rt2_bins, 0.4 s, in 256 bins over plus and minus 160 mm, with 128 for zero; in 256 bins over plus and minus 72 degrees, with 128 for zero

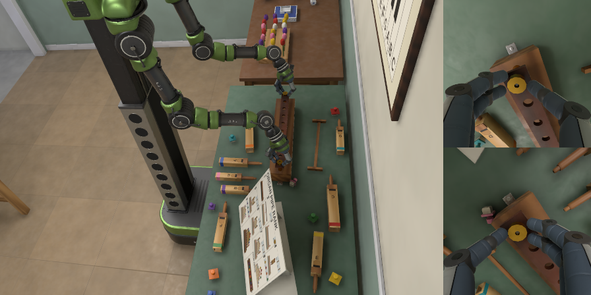R 531 -182 127, -1 -1 -100, -85 52 0, 26, tips 0 -21 145, 12 21 146, -12 21 146. L 531 274 127, -2 -1 -100, 87 -49 -1, 26, tips 0 22 146, 12 -21 147, -12 -22 147. Base. Camera 634 -1222 1481, -21 62 -76, 98 16 -14

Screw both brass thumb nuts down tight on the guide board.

0 128 128 127 128 128 139 216 128 125 128 128 126 128 128 127 128 129 128 127 127 128 139 224 128 124 127 128 132 127 128 131 127 128 128 128
